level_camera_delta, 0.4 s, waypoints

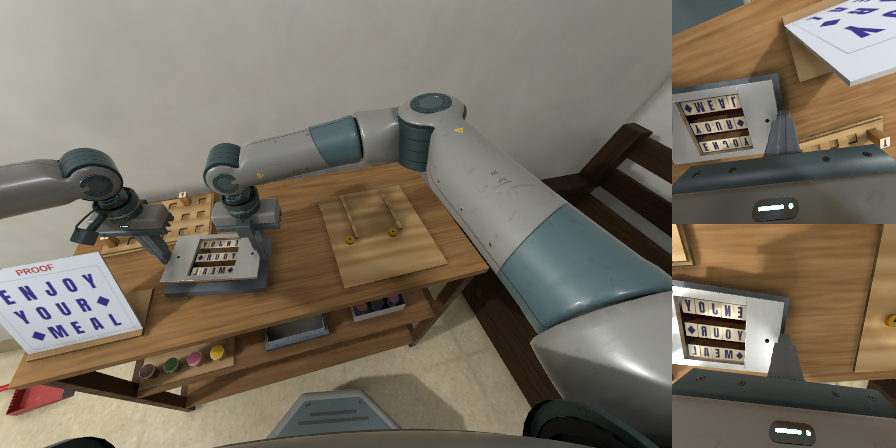R -178 530 356, 3 100 0, 100 -3 6, 0. L -416 530 341, -2 100 0, -100 -2 -7, 0. Base. Camera 592, 0 76 65, 100 0 0

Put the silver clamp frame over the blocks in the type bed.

R495514499500500502500 L506515500499499498500 B500500500
